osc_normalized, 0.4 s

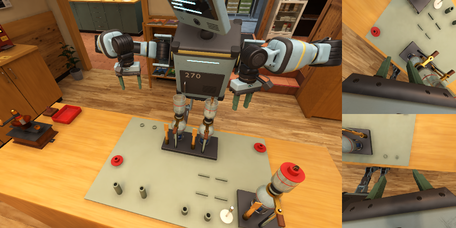R 373 -325 290, 1 1 -100, 30 -95 0, 72. L 417 191 296, 9 5 -99, 50 -86 0, 43. Base. Camera 1006 38 750, -71 -18 -68, -24 97 -1

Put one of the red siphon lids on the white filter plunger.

[0.000, 0.000, 0.000, 0.000, 0.000, 0.000, -0.31, -0.058, 0.384, -0.456, 0.055, -0.063, 0.437, 0.21, 0.000, 0.000, 0.000]
